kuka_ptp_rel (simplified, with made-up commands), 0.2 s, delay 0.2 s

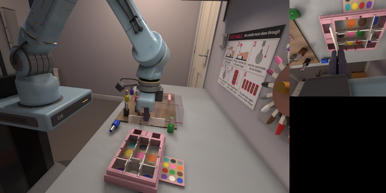R joints 11 37 -2 105 -10 45 -29, 553 -107 126, 0 0 -100, 6 -100 0, 2. Torso joints 495. Base. Camera 604 -494 342, -14 92 -36, 98 18 6

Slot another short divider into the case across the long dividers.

PTP_REL {A1 1.55, A2 2.09, A3 -0.52, A4 -0.46, A5 0.54, A6 -1.91, A7 0.03}
GRIP(0.0)
